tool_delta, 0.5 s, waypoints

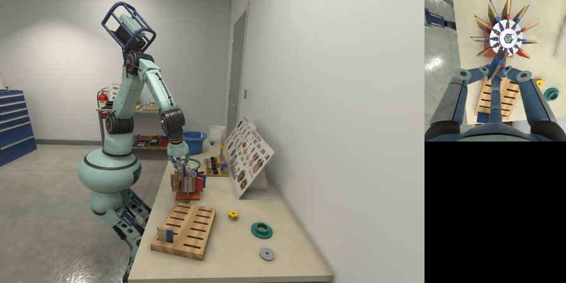R -125 426 851, 7 96 28, 92 4 -39, 3, tips 0 -12 146, 5 6 144, -7 6 144. Base. Camera 612, 2 33 95, 100 -5 0

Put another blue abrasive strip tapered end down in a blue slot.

R498500508500500500497t500511494i491491493m509493494 B500500500
